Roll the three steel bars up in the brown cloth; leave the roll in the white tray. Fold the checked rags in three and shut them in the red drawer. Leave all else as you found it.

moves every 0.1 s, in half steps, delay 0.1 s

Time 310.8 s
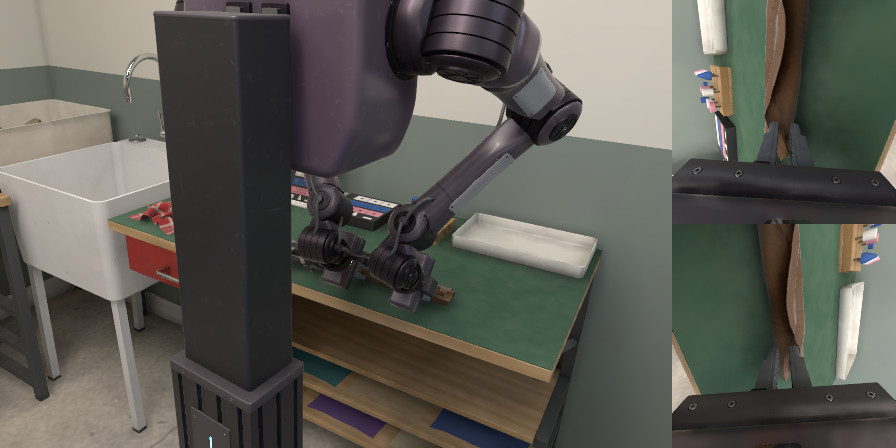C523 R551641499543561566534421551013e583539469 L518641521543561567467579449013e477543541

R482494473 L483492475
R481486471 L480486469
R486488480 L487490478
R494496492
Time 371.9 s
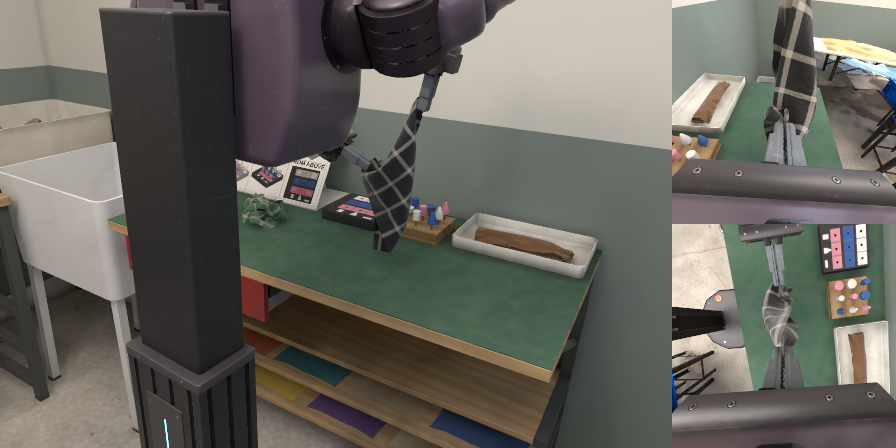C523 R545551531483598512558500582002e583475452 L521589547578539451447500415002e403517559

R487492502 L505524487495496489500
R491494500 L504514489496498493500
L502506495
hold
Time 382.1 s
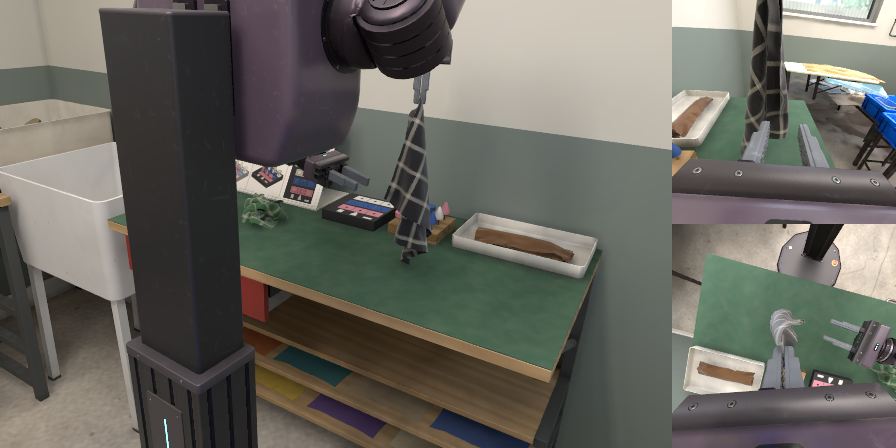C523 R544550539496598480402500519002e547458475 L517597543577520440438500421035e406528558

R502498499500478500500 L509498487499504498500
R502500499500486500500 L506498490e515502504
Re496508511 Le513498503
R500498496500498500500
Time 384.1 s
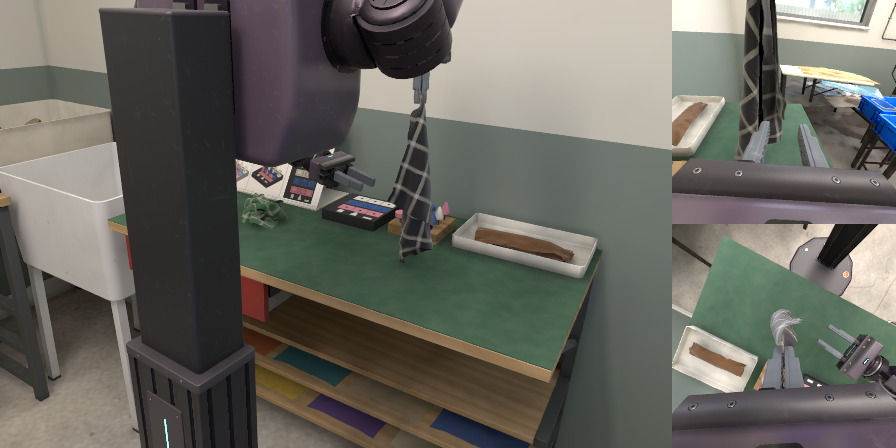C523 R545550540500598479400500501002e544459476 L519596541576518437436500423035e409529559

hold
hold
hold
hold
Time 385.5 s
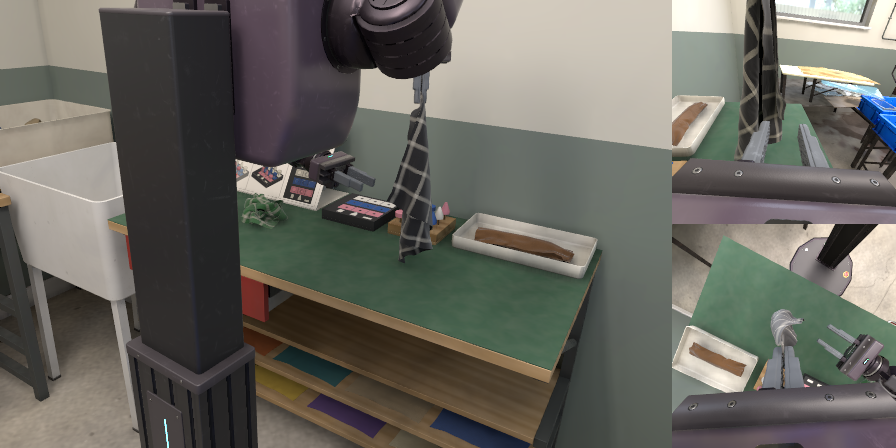C523 R545550540500598479400500501002e544459476 L519596541576518437436500423035e409529559

hold
L504500494
L508500489
L516502483
L522504480500500500496
L526506476
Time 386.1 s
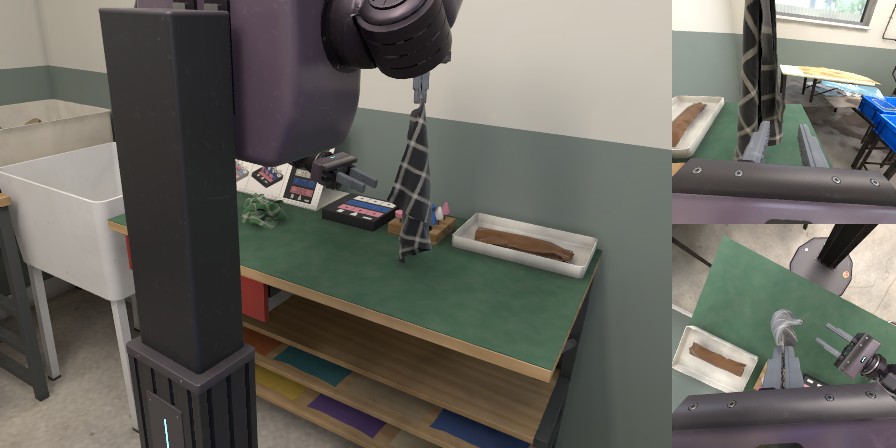C523 R545550540500598479400500501002e544459476 L522597539576518437436500423035e411530559

L531506472500500500493
L531506469
L531506472
L525506474
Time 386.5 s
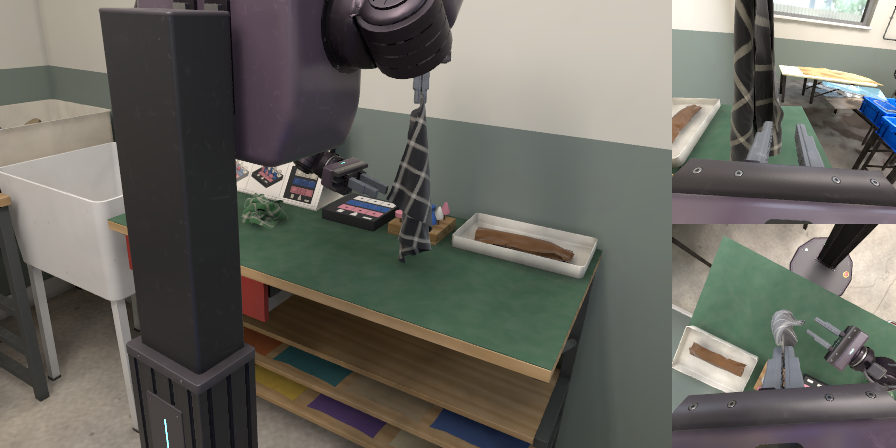C523 R545550540500598479400500501002e544459476 L528598534576517437436500423028e415532559

L522506478
L516504483
L510502488500500500497
hold
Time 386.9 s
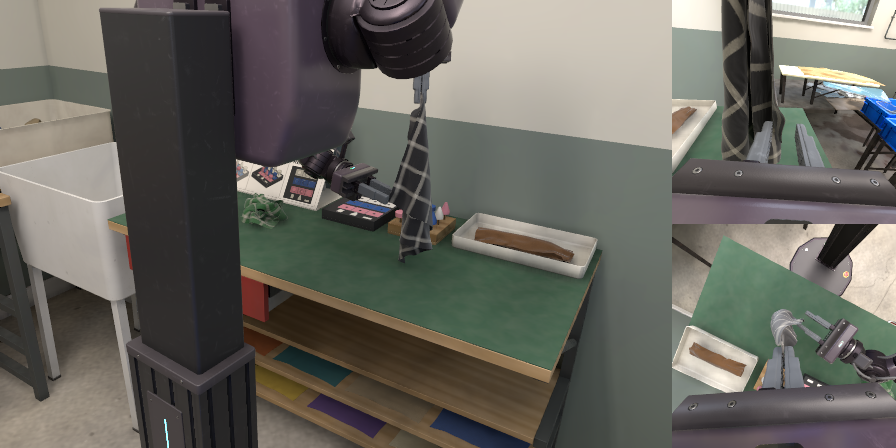C523 R545550539500598479400500501002e544459477 L533600530576517437436500423028e419535559

L503498496
hold
hold
hold
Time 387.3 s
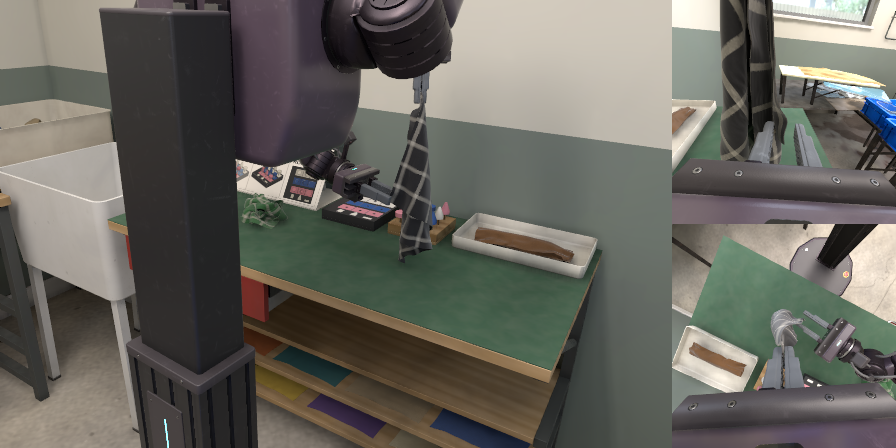C523 R545550540500598479400500501002e544459477 L533600529576517437436500423025e420535559

hold
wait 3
L498498496502500499488
hold
hold
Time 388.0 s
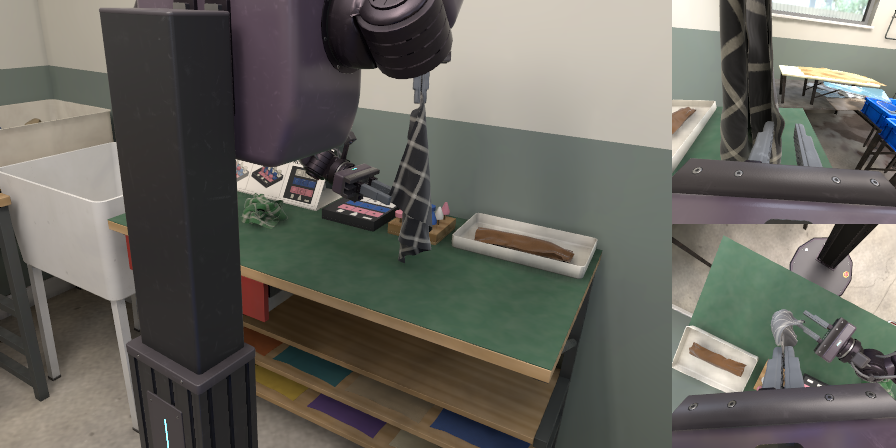C523 R545550540500598479400500501002e544459477 L533600529576517437436500423025e419535559

hold
hold
hold
L501498497500500500493
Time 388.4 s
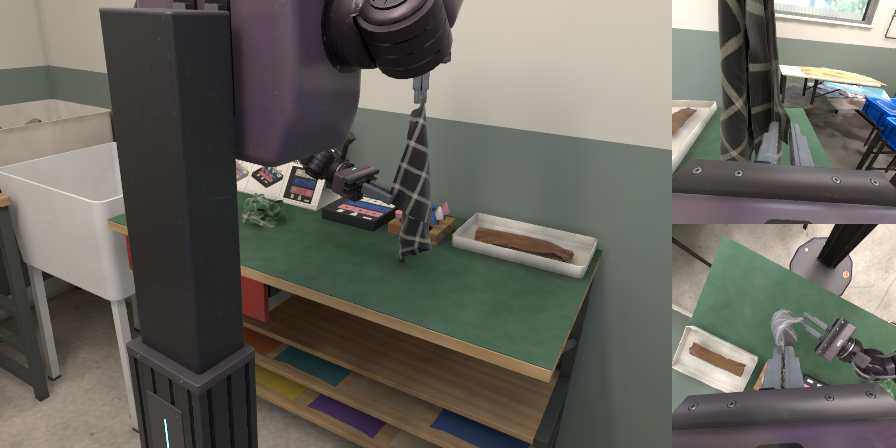C523 R545550540500598479400500501002e544459477 L533600529576517437436500423013e419535559

L501498497500500500493
L501500497500500500495
hold
L500498496
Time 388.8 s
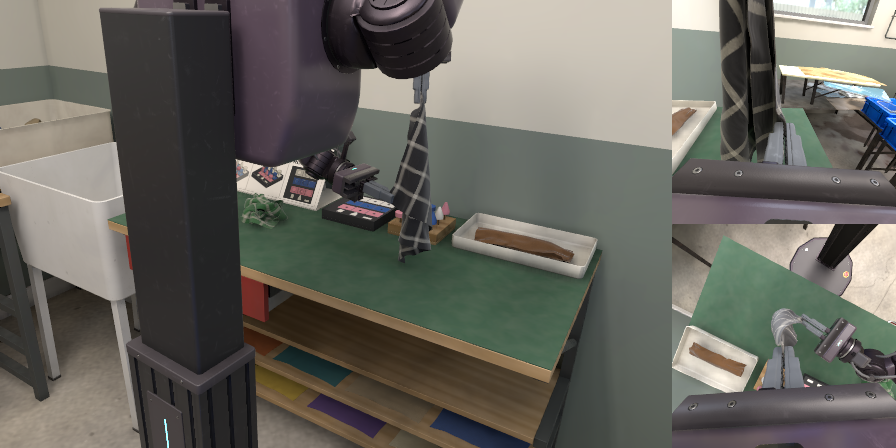C523 R545550540500598479400500501002e544459477 L533600529576517437436500423003e419535559

hold
hold
hold
hold
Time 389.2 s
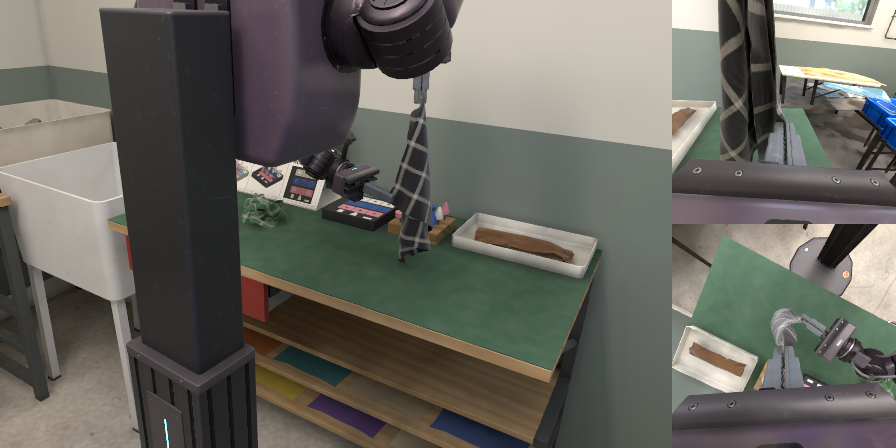C523 R545550540500598479400500501002e544459477 L533600529576517437436500423002e419535559

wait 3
R502500495500504500500 L498496501502500504500
R504502496502510499500 L496494506505500506500
R507502496502518499500 L495490513507498510500
R509504496502526499500 L491488518510498511500
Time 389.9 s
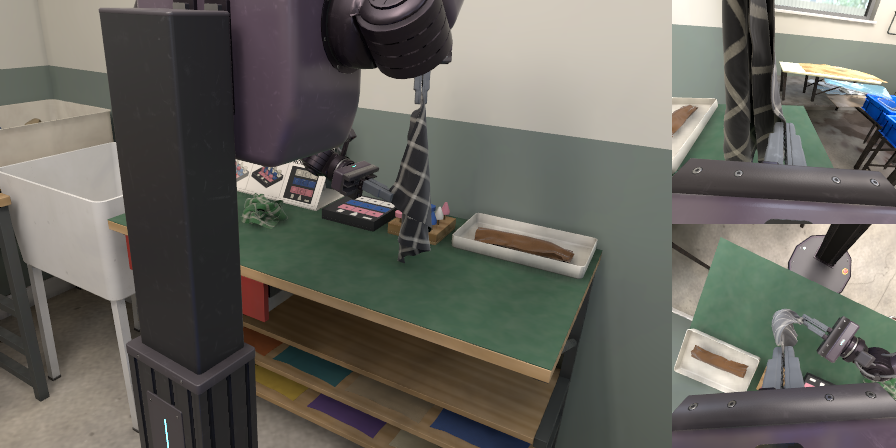C523 R545550540499598480400500506002e545459476 L533599530575521438436500423002e419534559

R512504496502532499500 L489486523512500514500e500460513
R513506496502536499500 L488484526513500518500
R513506496502536499500 L487482529515500517500
R512506496502536499500 L486484527515500517500
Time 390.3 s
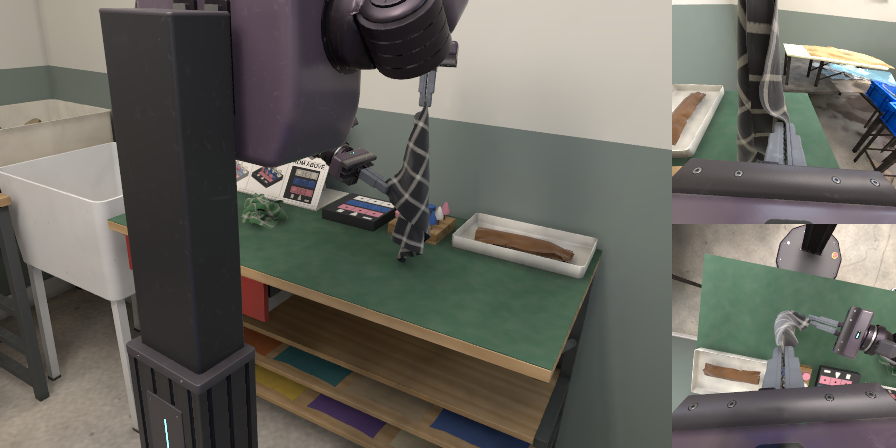C523 R548552540495598482405501531002e550461476 L530596537573535441437500422002e417525562

R513506498504536498500 L486484527513498518500
R514506497504538498500 L487482529513498518500
R513506496502538499500 L486482527515500517500
R513506496502536499500 L487482529515500517500
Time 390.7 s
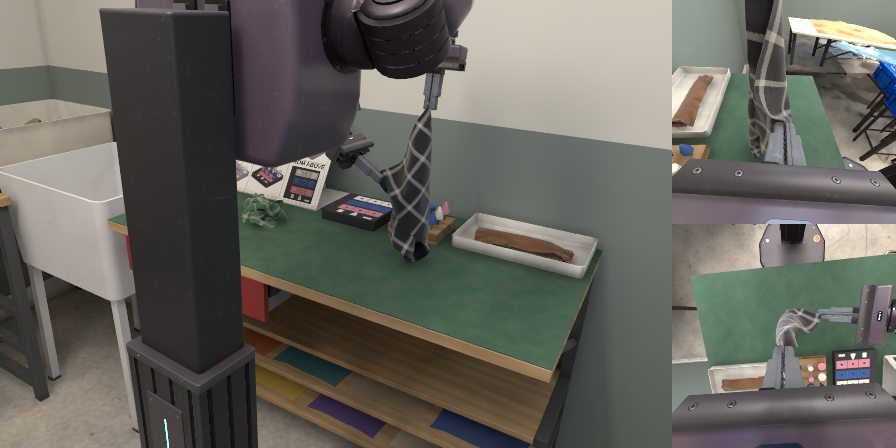C523 R551553540491599486420501560002e558465474 L527592544567552447438500422002e415514563

R514506497502536499500 L487482529513500518500
R513506498504536498500 L487482529513498518500
R513506498504536498500 L486482529515498517500
R513506496502536499500 L485482528515500517500e516462501
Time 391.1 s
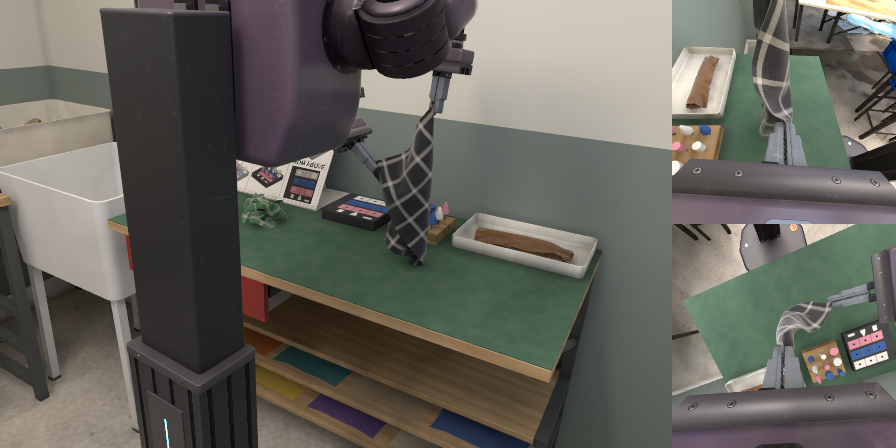C523 R554555540489599490436500577002e563467472 L524589550560564453439500421002e415508563

R514508497502536499500 L488482526513500518500e521460503
R517512498501536497500 L493482526514498520500
R518514500500536496500 L498484523515498522500
R518516500500536496500 L500484522515498522500
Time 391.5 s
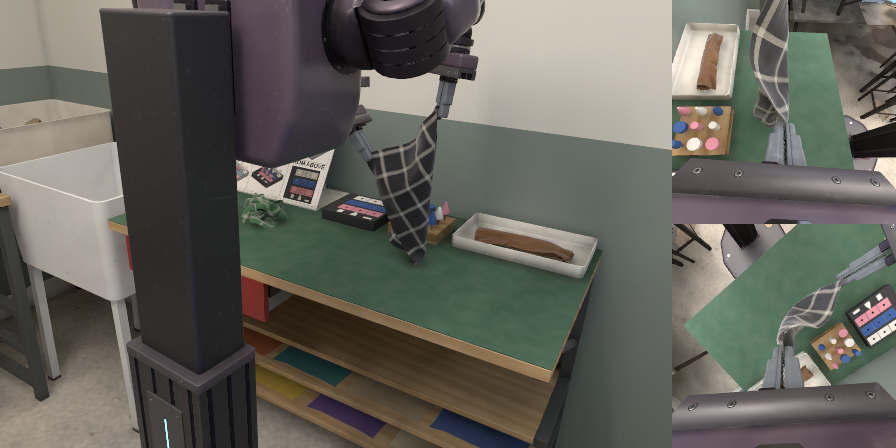C523 R557557541488599494460501592002e568471470 L522585557551577461440500420002e417500564

R518518500502536495500 L502484521514498520500
R519518502502536495500 L502484521514498520500
R519518502500536496500 L502482521517496521500
R521518501500536496500 L502482521517496521500
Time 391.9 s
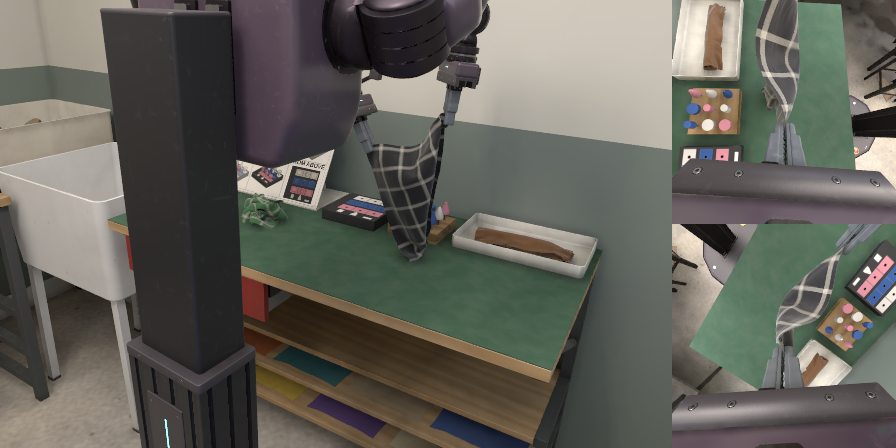C523 R561561542491600497487501599002e571475469 L522582563538588471441499419002e425493563

R518518500499536494500 L502482521515498522500
R518518500499536494500 L502482521515498522500
R519518502500536496500 L502480521515498522500
R519518502500536496500 L502482521515498522500
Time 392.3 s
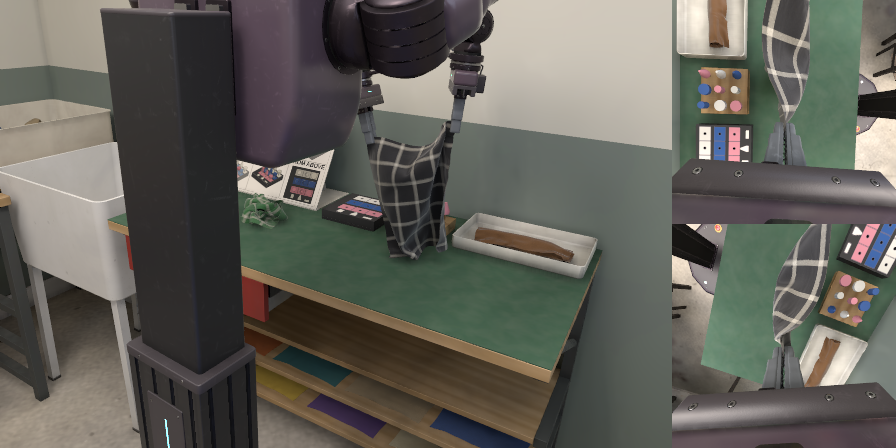C523 R566566543494600499515502599002e573479470 L522578568524596483443499418002e435486562

R519518502500536496500e498514510 L502482521515498522500
R518518500501536493500 L500482522515496522500
R516516501501534493500 L501480520514496520500
R513514500500528496500 L499482516512498516500
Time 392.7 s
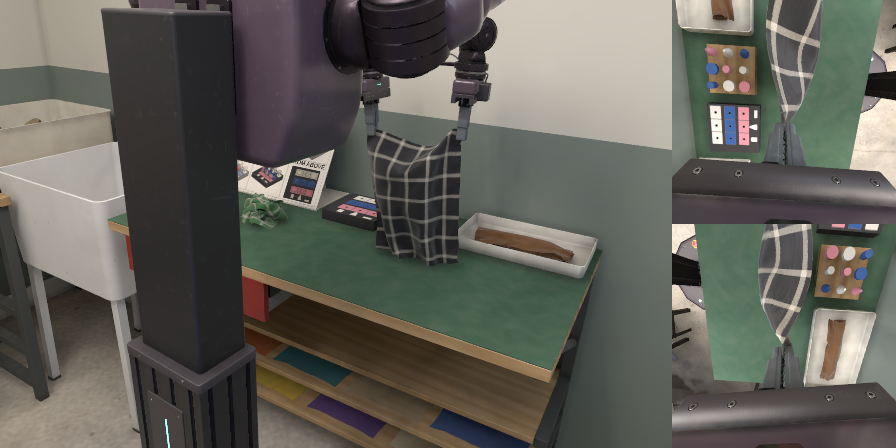C523 R570570544498600500542501591002e574482470 L523574574508599494445499417002e447480558

R508510498499520498500 L499488512510500511500
R504506498499514498500 L496494506506498508500e530492485
L496496502
R499500498
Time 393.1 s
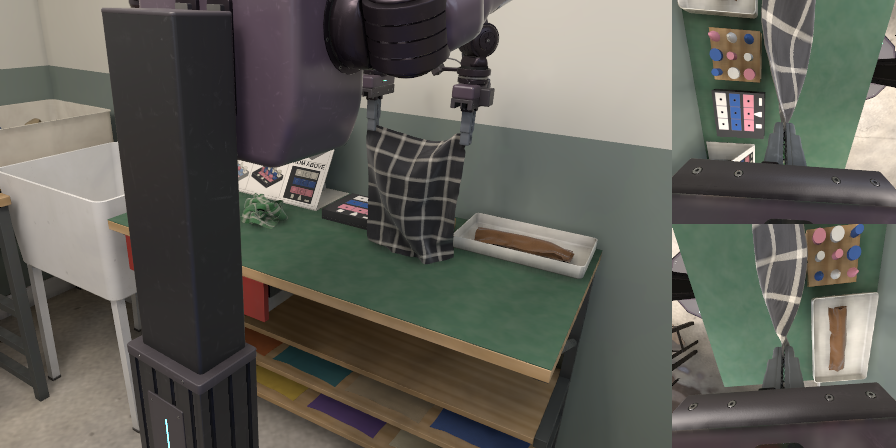C523 R572572544500600500555500584002e574484471 L523572576500600500446500416002e455477554

hold
hold
R498498496
hold
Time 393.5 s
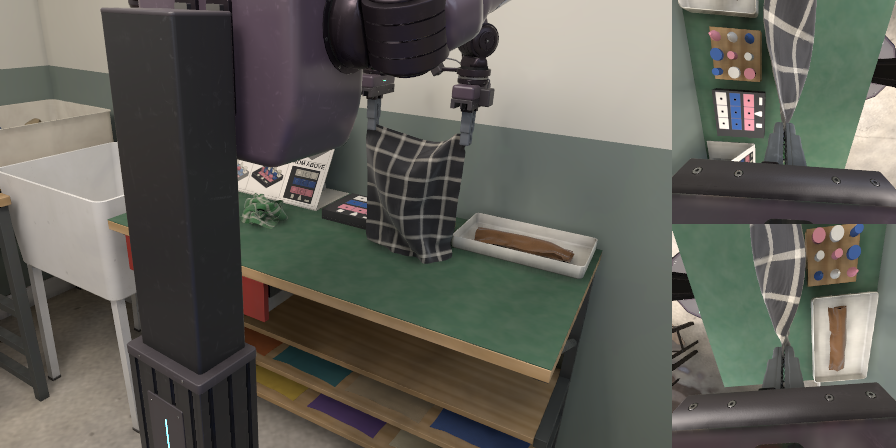C523 R572572544500600500554500584002e574484472 L523572576500600500446500416002e455477554

hold
L496500497
hold
hold
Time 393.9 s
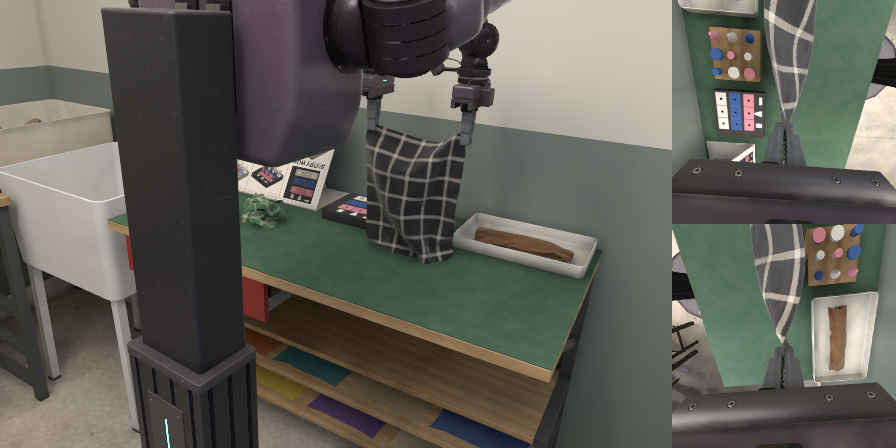C523 R573572544500600500554500584002e574484471 L523572576500600500446500416002e454477554

hold
hold
hold
hold
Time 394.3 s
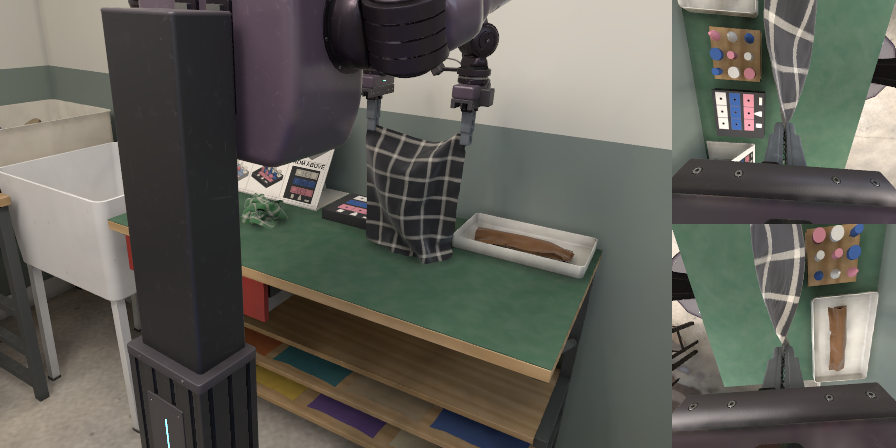C523 R572572544500600500554500584002e574484471 L523572576500600500446500416002e454477554

hold
hold
hold
R500494500 L499494503
R504490503 L501490506
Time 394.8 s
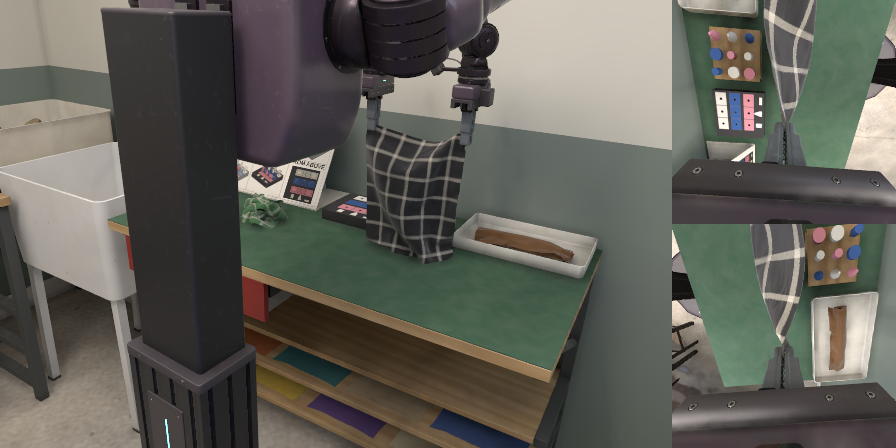C523 R573572544500600500554500584002e574484471 L523572576500600500446500416002e454477554

R509484509 L504484512
R512480512 L505480515
R512484510 L504484513
R507494505 L502494508
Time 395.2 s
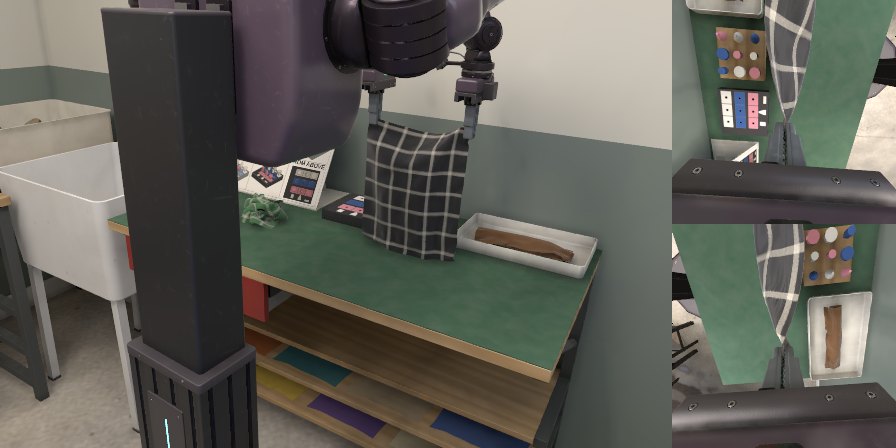C523 R575569547500600500554500584002e572483473 L524569580500600500446500416002e456476553

R499508494502500499500 L495510498502500499500
R492522484 L489522487
R485534474504502498500 L483532475504500498500
R479542466505502497500 L479540466505500497500
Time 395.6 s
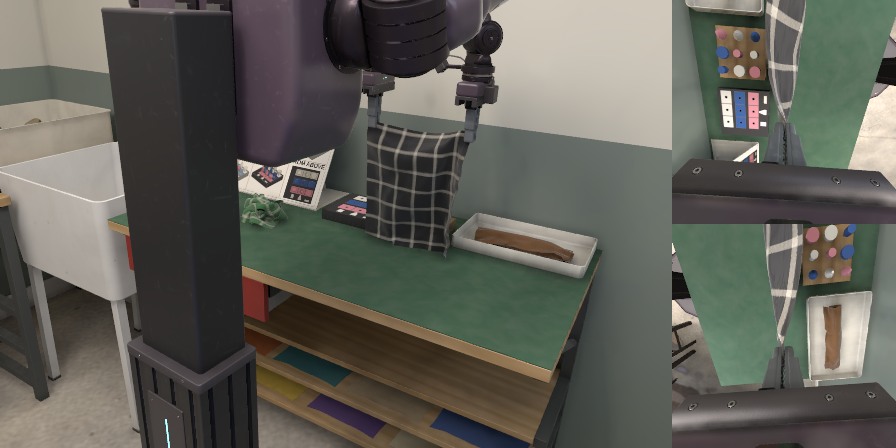C523 R575572546500600501554499584002e573484473 L523572579500600501446501416002e455477553

R473544460507500496500 L473546460506500495500
R472546456507500496500 L470548457506500495500
R471548454507500496500e523516473 L472548456506500495500
R470548457509500496500 L472548456508500494500e485516510
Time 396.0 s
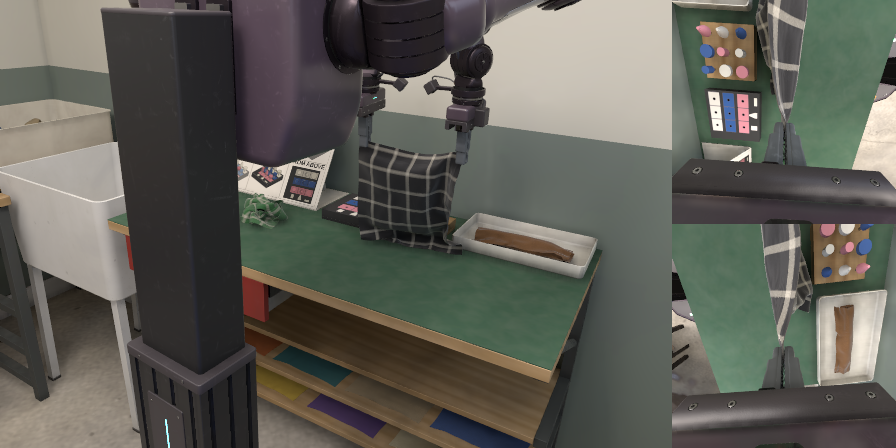C523 R569583537503600506555494584002e581488465 L518583571504600506446507416002e448480557

R472548456508500494500 L469548455508500494500e488514508
R472548456508500494500 L469546455508500494500
R469548455509500496500 L469548455507500496500
R471548454509500496500 L472548456507500496500e488548517
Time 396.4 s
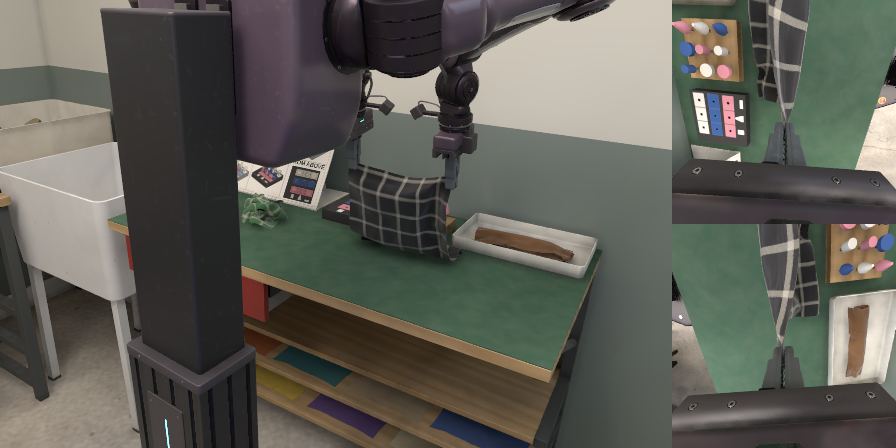C523 R563594528508599512554486583002e585492459 L511594561508599512446514417002e444483559

R471548454506500495500 L472548456508500494500e483568520
R470548457506500495500 L470548457508500494500e485554514
R470548457507500496500 L470548457506500495500e501540506
R472546456507500496500 L469548455507500496500
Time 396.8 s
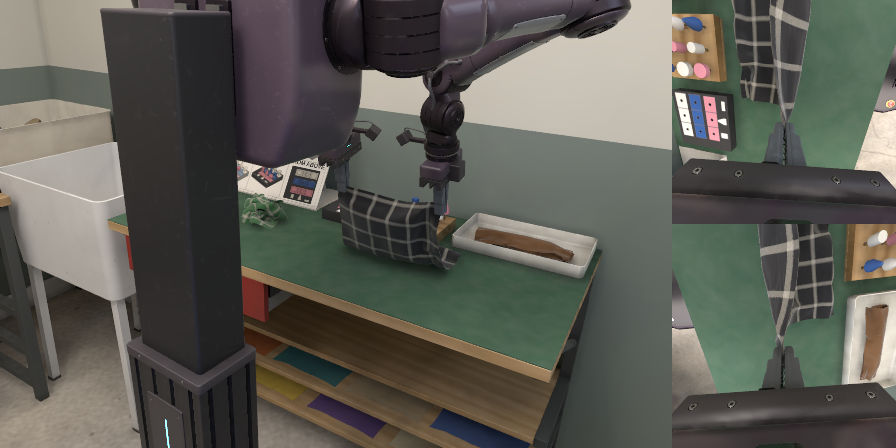C523 R557605518511598517553479582002e588497456 L505605552512598517447521418002e440494563

R473548453507500496500 L471548454507500496500
R471548454507500496500 L471548454507500496500e504550503
R471548454506500495500e505550493 L471548454506500495500e498558505
R470546457506500495500e503554492 L470546457506500495500e498554501
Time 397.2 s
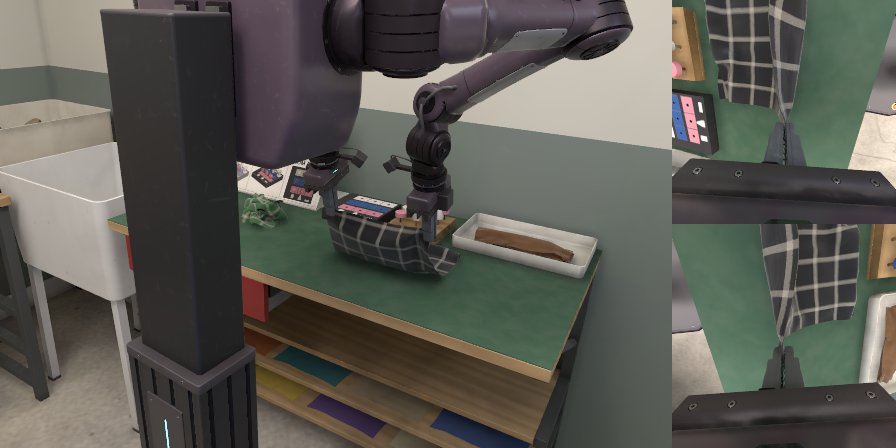C523 R550616508514596523553473581002e589504455 L499616542514596522447527419002e442503564

R471546459507500496500e502550490 L471546459504500496500e494558496
R473544460505500497500e503556483 L473544460505500497500e496558496
R474540461504500496500e503552483 L474540461505500497500
R475538463505500497500e498548483 L477538462505500497500e498550492
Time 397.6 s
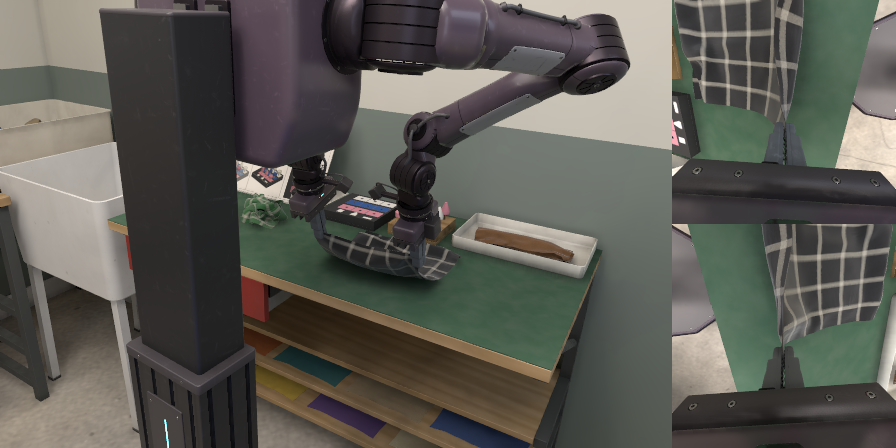C523 R545626499517595526552469580002e590516452 L493626533517595526448531420002e441516563

R475536463505500497500e498546479 L475536463504500496500e486554489
R478534464505500497500e497540481 L474536466504500496500e489546487
R480532468505500497500e496534482 L478532469505500497500e490542489
R480528474504500498500e497532479 L482528473504500498500e486542489
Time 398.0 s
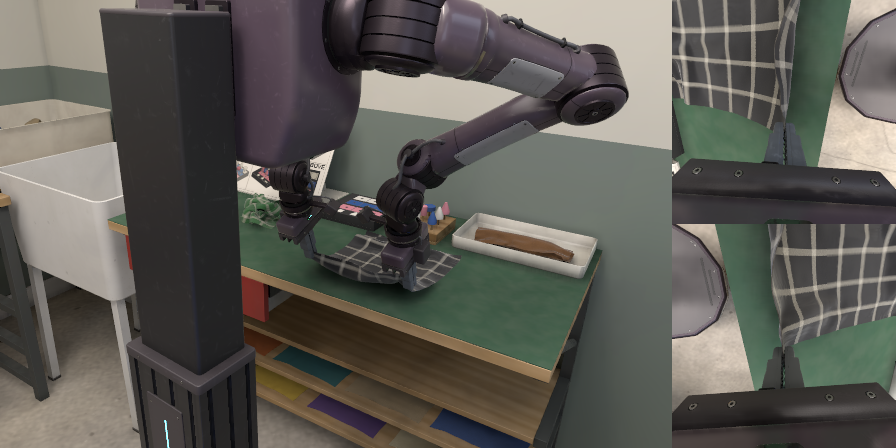C523 R540634492519594530551465578002e589526448 L488634525519594530449535422002e440527561

R486520480504500498500e497526481 L488520479504500498500e489528492
R491512487e497516486 L491512487
Re499506494
hold
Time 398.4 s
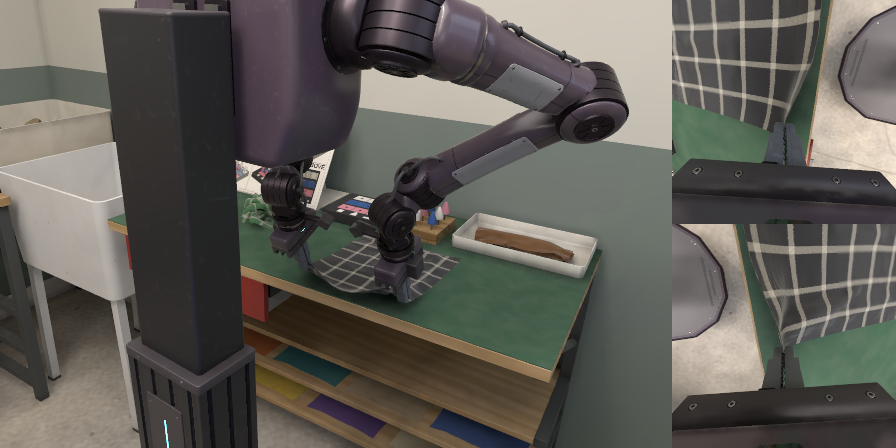C523 R537638488520593532551463578002e589532444 L486638521520593532449537422002e438534559

hold
hold
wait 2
R497500499
R496500500
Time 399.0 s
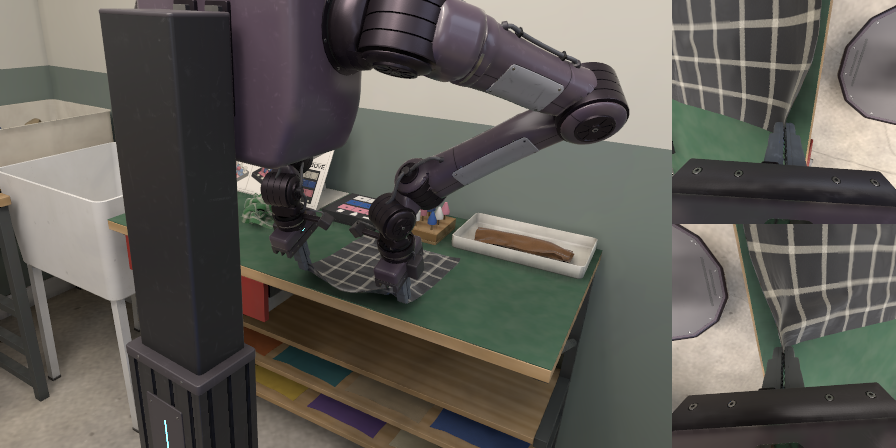C523 R537638488520593532551463578002e589532444 L486638521520593531449537422002e438534559

L499500498
hold
hold
hold
R502494504498500501500 L501494502498500501500
